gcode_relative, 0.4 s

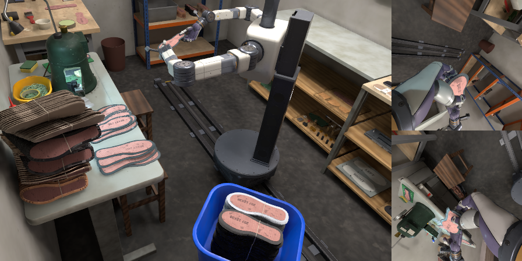R 594 -98 915, 43 90 3, 14 -3 -99, 0, tips 15 40 125, 21 55 126, 4 53 125, -12 50 122, -28 52 109. L 604 99 917, 42 -89 18, -21 10 97, 46, tips 15 -16 125, 21 -77 125, 4 -77 125, -13 -77 122, -28 -80 109. Base. Camera -236 1547 1706, 29 -70 -65, -90 -43 6

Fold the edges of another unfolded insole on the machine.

T2 G91 G1 X-1.0 Y1.8 Z0.0 A0.0 B0.0 C0.0 S46.8
